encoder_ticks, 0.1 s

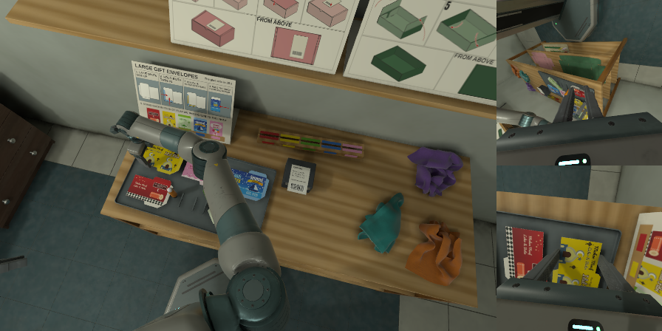R joints 63 10 -74 50 -116 80 -8, 731 -88 39, -1 3 -100, 73 -68 -3, 94. L joints 11 61 -6 105 -73 89 -14, 468 367 231, -2 -71 -71, 57 57 -59, 24. Torso joints 820. Base. Camera 137 -239 1131, 31 -17 -93, -45 -89 1
2764,2160,1202,2620,732,2958,1954,94,2176,2739,1985,3243,1212,3065,1885,24,820,0,0,2048

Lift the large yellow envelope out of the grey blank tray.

2757,2237,1289,2712,874,3018,1911,92,2156,2713,1972,3238,1296,3022,2100,24,820,0,0,2048
